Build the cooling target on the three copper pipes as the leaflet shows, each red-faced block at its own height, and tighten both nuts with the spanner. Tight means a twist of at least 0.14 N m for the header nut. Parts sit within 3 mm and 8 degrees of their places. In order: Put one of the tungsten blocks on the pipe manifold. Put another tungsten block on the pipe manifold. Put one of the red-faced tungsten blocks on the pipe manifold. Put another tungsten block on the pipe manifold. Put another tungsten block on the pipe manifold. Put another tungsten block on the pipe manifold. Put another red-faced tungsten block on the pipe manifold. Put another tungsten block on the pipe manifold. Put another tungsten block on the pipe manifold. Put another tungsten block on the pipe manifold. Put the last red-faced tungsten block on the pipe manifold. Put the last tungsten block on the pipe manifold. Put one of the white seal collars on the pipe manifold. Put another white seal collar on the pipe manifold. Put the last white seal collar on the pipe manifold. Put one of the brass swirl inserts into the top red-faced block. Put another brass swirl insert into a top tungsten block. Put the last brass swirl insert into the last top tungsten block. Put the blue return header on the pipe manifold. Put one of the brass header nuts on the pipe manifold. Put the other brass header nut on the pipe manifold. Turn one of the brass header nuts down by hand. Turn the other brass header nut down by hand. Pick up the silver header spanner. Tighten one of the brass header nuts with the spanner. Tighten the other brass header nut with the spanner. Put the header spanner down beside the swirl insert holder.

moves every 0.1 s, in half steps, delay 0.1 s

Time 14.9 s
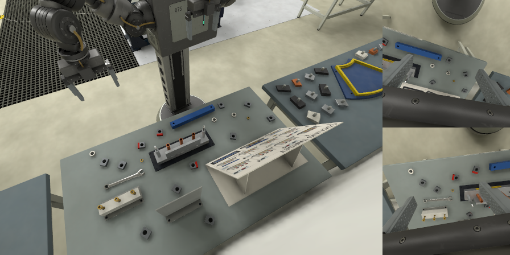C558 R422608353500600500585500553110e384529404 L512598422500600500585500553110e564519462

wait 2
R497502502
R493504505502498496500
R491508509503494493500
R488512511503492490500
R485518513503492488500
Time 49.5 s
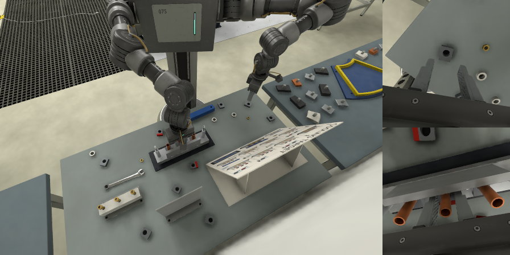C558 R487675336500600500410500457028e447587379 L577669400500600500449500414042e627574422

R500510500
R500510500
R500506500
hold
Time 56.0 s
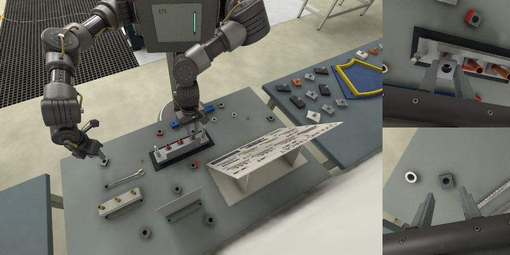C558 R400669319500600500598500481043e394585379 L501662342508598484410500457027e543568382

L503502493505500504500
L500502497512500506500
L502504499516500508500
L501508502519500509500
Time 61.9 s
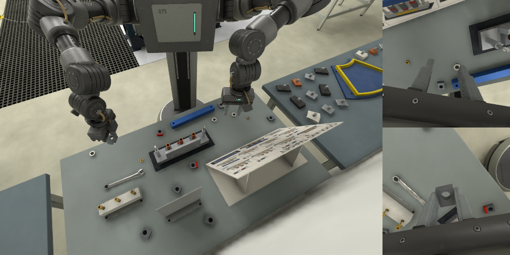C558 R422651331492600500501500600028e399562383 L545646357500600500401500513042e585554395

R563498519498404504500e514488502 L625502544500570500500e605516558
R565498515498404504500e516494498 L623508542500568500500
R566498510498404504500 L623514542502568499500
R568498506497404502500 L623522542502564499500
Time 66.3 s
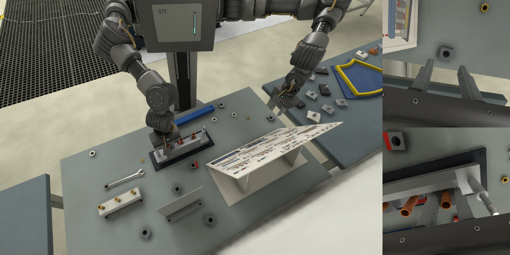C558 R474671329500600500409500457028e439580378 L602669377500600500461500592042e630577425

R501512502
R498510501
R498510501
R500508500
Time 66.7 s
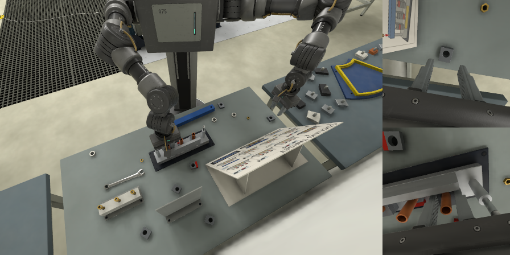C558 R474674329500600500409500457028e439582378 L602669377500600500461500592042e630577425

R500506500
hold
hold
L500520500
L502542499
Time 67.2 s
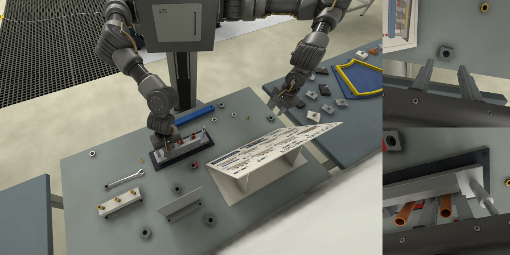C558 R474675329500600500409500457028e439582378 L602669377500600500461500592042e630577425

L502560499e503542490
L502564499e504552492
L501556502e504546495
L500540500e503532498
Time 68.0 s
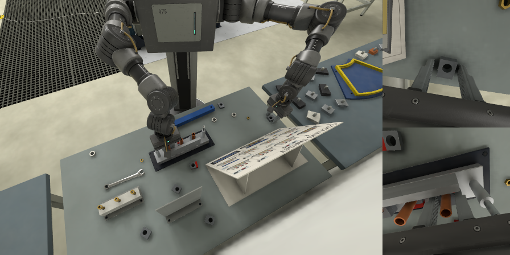C558 R474675329500600500409500457028e439582378 L603686377500600500461500592042e630588423

hold
R500500500500500500515 L500498500500500500460
L500498500500500500460
L500500500500500500460
L500500500500500500460
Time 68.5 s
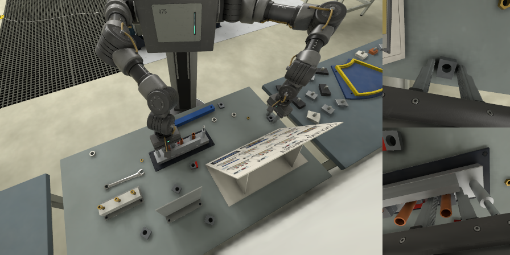C558 R474675329500600500409500457040e439583378 L603685377500600500461500592033e630588423

hold
hold
R500486500 L496486498500498500500
R500462500 L489460491498496501500
R500434503 L469442470498490501500
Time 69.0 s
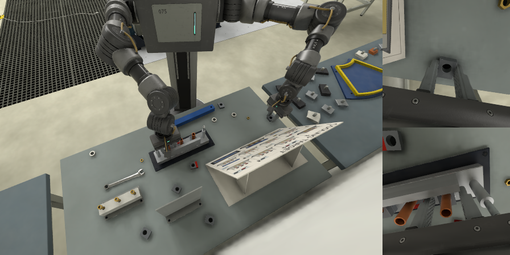C558 R474673329500600500409500457043e439580378 L602684376500600500460500592027e630587423

R496412508 L438436444498482501500
R487414529500502500500 L413446422500472503500
R473436561500506500500 L399456407500464503500
R459462591502508499500 L397466407498456504500
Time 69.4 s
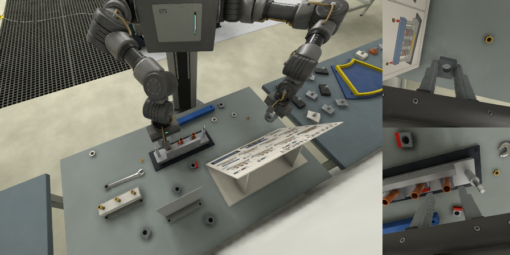C558 R474659332500600500409500458043e435571380 L592673366499600499449500586027e623582414

R446482607502510499500 L392468407495450503500e411484421
R427494601500512500500 L392472417493446505500e410486429
R406500582501514502500 L388472423492442503500e405480435
R391504558503514500500 L382474432492440503500e402482442
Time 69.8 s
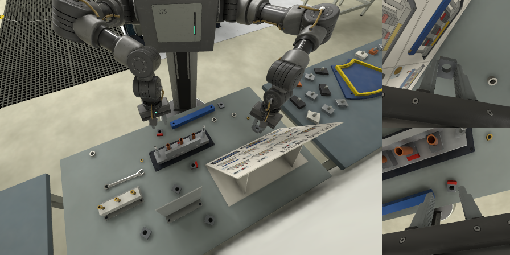C558 R461653353500600499406500465043e407562382 L568667346497600496420500560027e601578395

R385514538503512500500 L378472440492438503500e398486447
R400528525502508499500 L374472455492438503500e398480457
R436542514502506499500 L372472469492438503500e394480462
R469540508 L370472483493440500500e390480470
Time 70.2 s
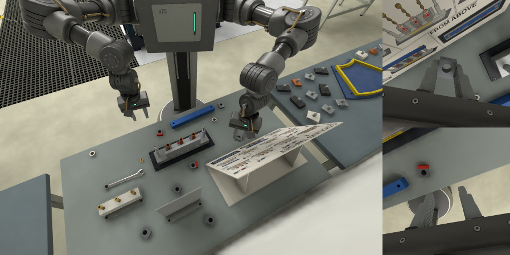C558 R442656359500600499404500472043e391563386 L546662335498600491404500526027e585576387

R490522503 L368474494493442500500e379476476
L367474504493446500500e375468486
L365474510494450499500e371474494
L363482514494456499500e361480501
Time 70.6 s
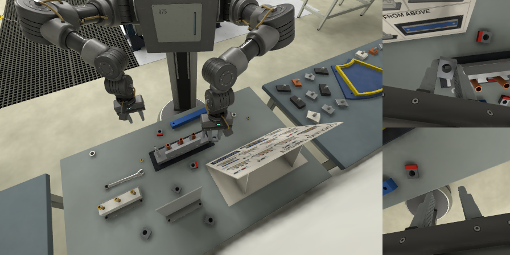C558 R438661360501600500404501473043e387566386 L519657333502599486401500486027e561571382

L364492513494464499500e359490509
L388508511497474500500
L423528509498484501500
L461534503498492501500
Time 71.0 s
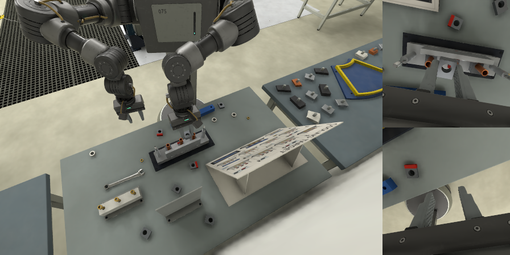C558 R437661360500600500404501473043e387566386 L492655336507599484408500461027e534569383

L487520502
hold
L501498502
hold
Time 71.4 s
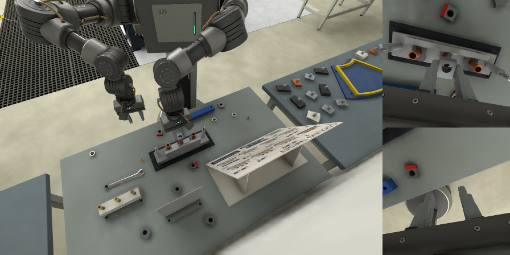C558 R438661360500600500404500473043e387566386 L487660336507598484410500457027e529573383

L500500500
L500504500
L500508500
L500510500
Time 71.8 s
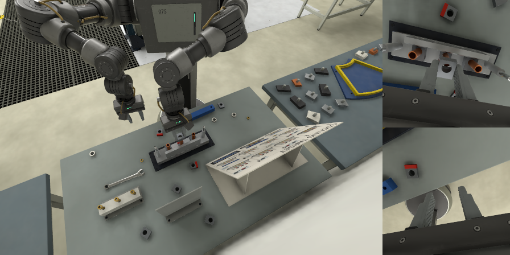C558 R437661360500600500404500473043e387566386 L487661336507598484409500458027e529574383

L502508496
L503504493
L503502493506500501500
L500504497513500505500
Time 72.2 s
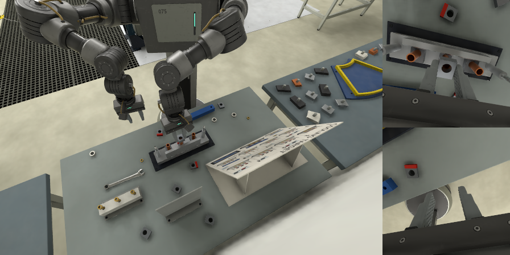C558 R437661360500600500404500473043e387566386 L488662335507598484409500458027e528575383

L502506499516500508500
L500508500517500510500
L500508503515500507500
L498506501511500505500
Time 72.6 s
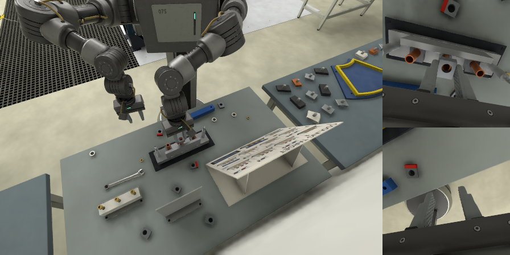C558 R437661360500600500404500473043e387566386 L488663335502600495409500458027e527578382

L498506501
L500508500
L501510502
L500512500
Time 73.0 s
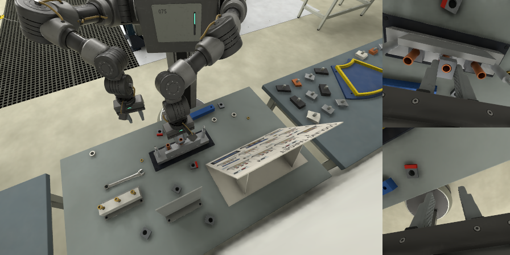C558 R437661360500600500404500473043e387566386 L487665336500600500409500458027e526580382

L500512500
L500510500
L501510502
L501510502
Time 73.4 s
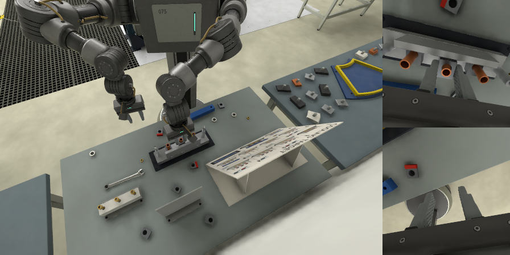C558 R437661360500600500404500473043e387566386 L487668335500600500409500458027e526582382

L501512502
L500510500
L500510500
L500510500
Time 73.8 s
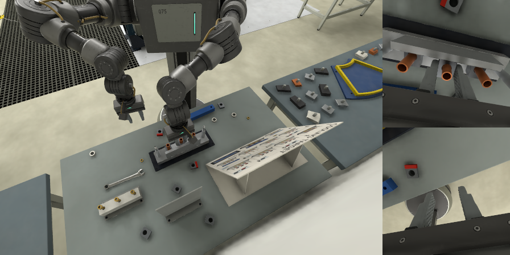C558 R437661360500600500404500473043e387566386 L488670336500600500409500458027e526583382

L500510500
L500510500
L500510500
L500512500
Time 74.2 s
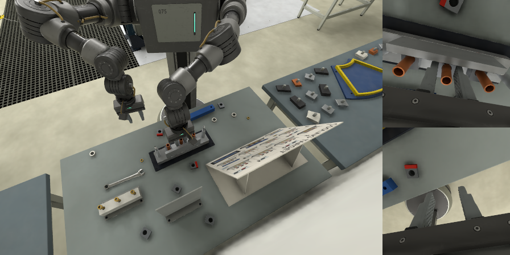C558 R437661360500600500404500473043e387566386 L488673335500600500409500458027e526585382

L498510501
hold
hold
L501502502500500500515
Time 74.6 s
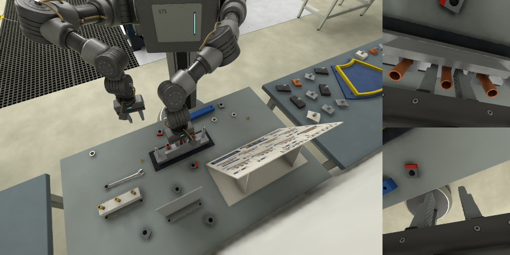C558 R437661360500600500404500473043e387566386 L487674335500600500409500458027e525586381

hold
L500502500
hold
R502500499498506501500 L500490500
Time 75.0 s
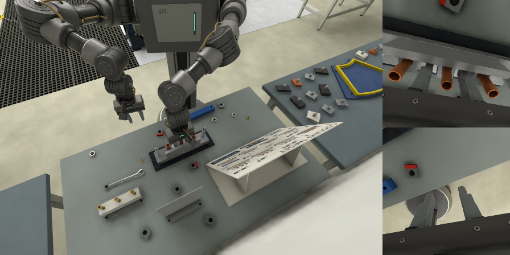C558 R437661360500600500404500473043e387566386 L487675335500600500409500458042e526586381

R513502493497522500500 L500464500
R522504489496544501500 L502438503
R527504486493566500500 L510420510503500500500
R527504486491582501500 L526422526
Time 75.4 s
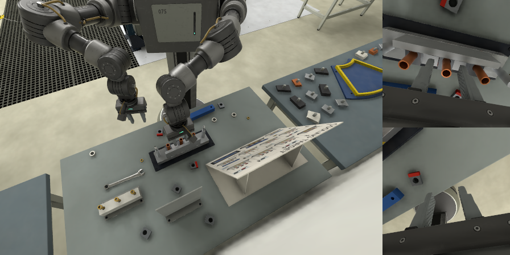C558 R440662358500600498400500494043e389567385 L488666336500600500409500458042e526582382

R522504487491592501500 L554446555507502503500e596434497
R521504488490594503500e539498489 L579474583511506505500e634444498
R519502489491596504500e549490490 L596494601517508507500e649466502
R520502490493596507500e556490489 L600504606520508508500
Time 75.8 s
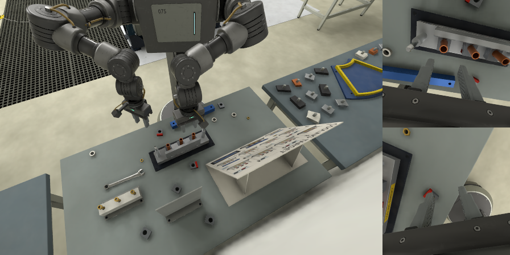C558 R444663356495600492416500555043e395569382 L499657348498600504408500460042e543570382

R516504491494596509500e562490490 L601510607523510508500
R513506493494596509500e566490492 L599516608523510508500
R511504495497596510500e563490495 L598520610523510508500
R515502497497596510500e563498495 L598522610523510508500
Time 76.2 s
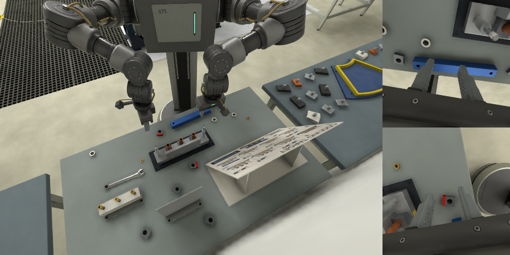C558 R448664354485599495469500595043e407567380 L519659369493598518406500466042e572569384

R517504496500596510500e561502496 L598530607521510505500
R516506498503596510500e558510495 L590538595518506504500
R518506497504596509500e551514496 L567544573512504503500
R518506497504594509500e544518496 L543542546508502501500
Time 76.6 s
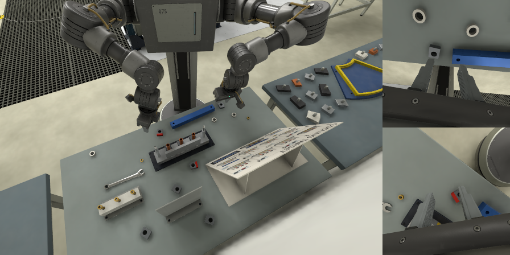C558 R452665353479597511544499590043e422568379 L539666391490595531404499471042e598576393

R519508496506594508500e537522496 L518526522504502499500
R521508495507594507500e528528495 L505510507
R524512495508594504500e517532493
R525514494508586504500e507536493
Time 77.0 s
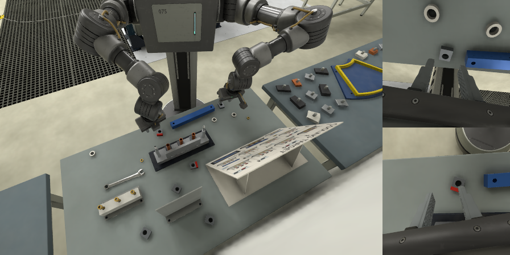C558 R455666352485595526586500550043e428572378 L541670393490594533404500472042e600579394

R524518495507568503500
R518518494506550501500
R509512496503526500500
R502504499500508500500
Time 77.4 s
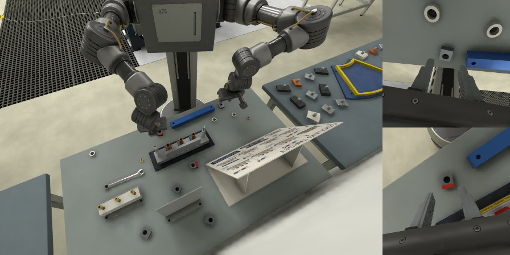C558 R460670351498594535600500507043e429581376 L541670393491594533404500472042e600579394

R501500502
hold
hold
R499514506
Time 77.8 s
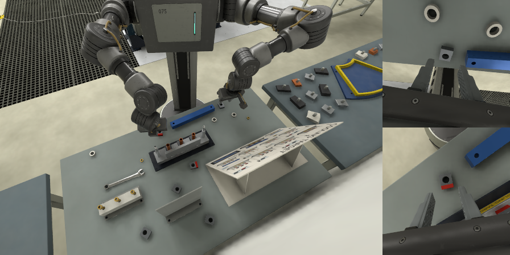C558 R460670352498594534600500507043e428581376 L541670394491594533404500472042e599579394

R499534513
R500552520
R498560521
R500554520
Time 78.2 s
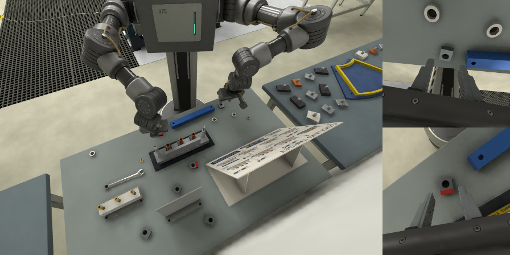C558 R460679355498594534600500507043e425587375 L541670394491594533404500472042e599579394

R500542517
R498526511
hold
hold
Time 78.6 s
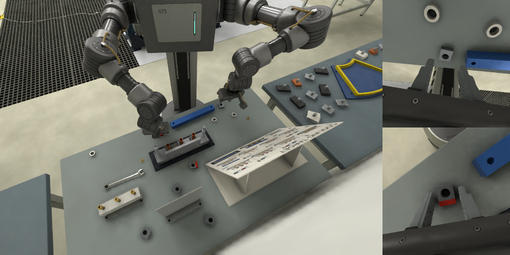C558 R460685357498594534600500507043e424591375 L541670393491594533404500472042e599579394

hold
R500500500500500500460
R500500500500500500460
R500500500500500500460
R500500500500500500463
hold
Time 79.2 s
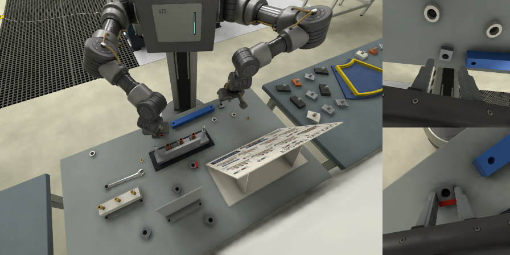C558 R460685357498594534600500507028e424591375 L541670394491594533404500472042e599579394

hold
R500492500500496500500
R503472498500488500500
R509450496497474500500e526452506
R520442493497448500500e555438512
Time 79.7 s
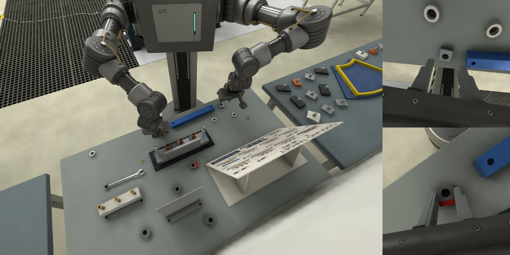C558 R460683357497594534599500511028e425589375 L541670393491594533404500472042e599579394

R527444490497424500500
R532456487497410500500
R533464484496408498500
R530470484496406498500
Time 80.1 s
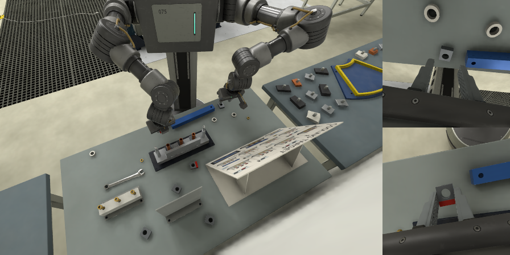C558 R465673355483595527584500555028e439578378 L542670394491594533404500472042e599579394

R527472483495404496500e541464520 L498498501
R528476485497404495500e525472514
R531478485499404496500e513478511
R533478484499404496500e504476509
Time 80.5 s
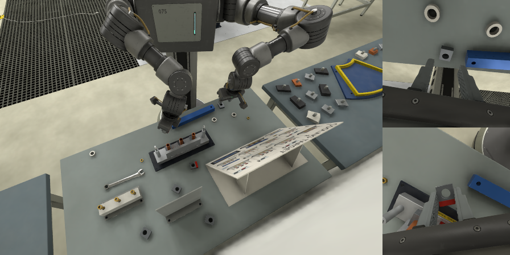C558 R471667351473596506523500597028e449569383 L541670394491594533404500472042e600578394

R533480484499406496500e493480505
R534478486501406494500e488478504
R534480486502404496500e483484500
R535480487502404496500e481480501
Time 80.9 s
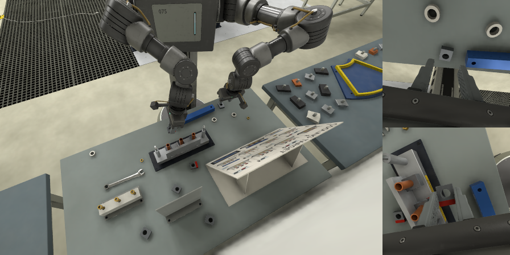C558 R478663348476597491465500594028e448566384 L542670394491594533404500472042e600579394

R537480486502406496500e479486498
R541480488505406497500
R541480488505404497500
R543480489504404499500
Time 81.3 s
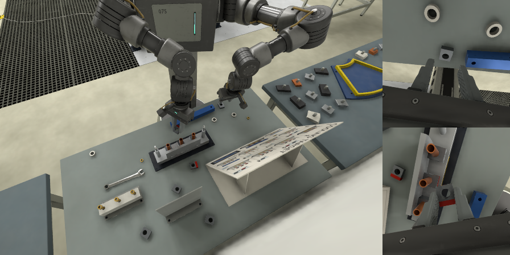C558 R485659345488598481414500552028e444563384 L542670394491594533404500472042e600578394

R548480488504406499500e496496501
R555482488504408499500e508502501
R554492486504418499500e514512500
R543512489502438499500e519524496
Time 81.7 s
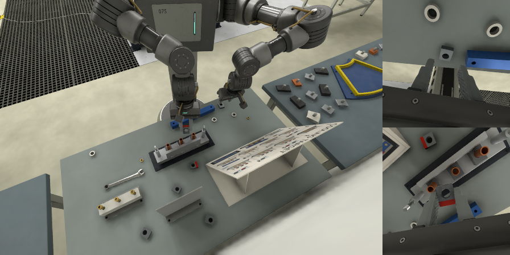C558 R495656343502598482401500488028e444561385 L542670394491594533404500472042e600578394

R528526495500462500500e514530492
R513520498500482500500e509518496
hold
hold
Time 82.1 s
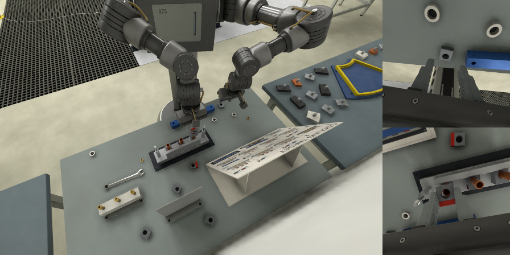C558 R502659341507598484410500457028e448566384 L542670393491594533404500472042e600578394

hold
hold
R498500501
R498506501
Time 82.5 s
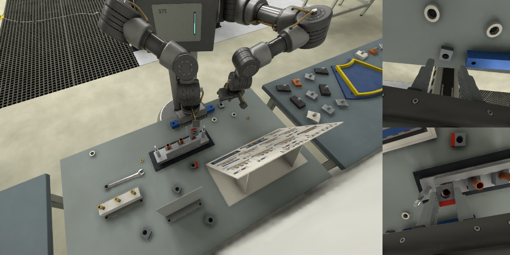C558 R502659341508598484410500457028e447566384 L542670394491594533404500472042e600578394

R498510501
R498510501
R498506504
R496504508
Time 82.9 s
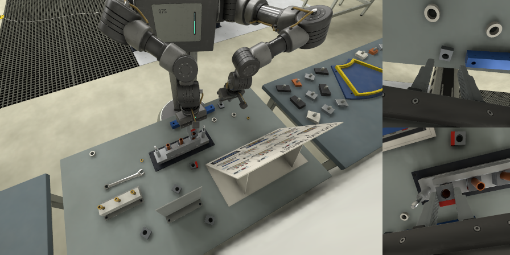C558 R501661341508598484410500457028e447567384 L542670394491594533404500472042e600578394

R496502508493500497500
R498504504488500494500
R500506503485498493500
R500508503484500492500
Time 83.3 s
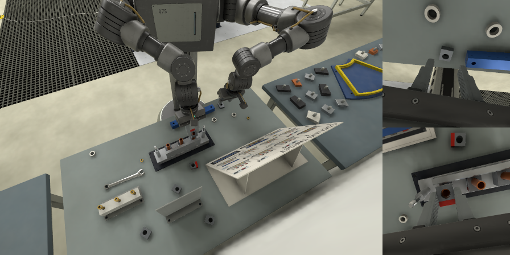C558 R501662342511597477410500457028e443567382 L542670393491594533404500472042e600578394

R501508502485500493500
R501506502489500495500
R500506500
R500508500
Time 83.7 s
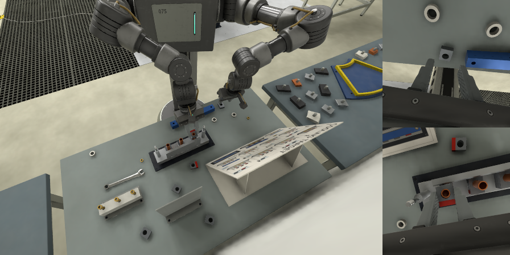C558 R501664342514594470410500457028e441567382 L542670394491594533404500472042e600578394

R500510500499500498500
R500512500
R498512501
R500510503
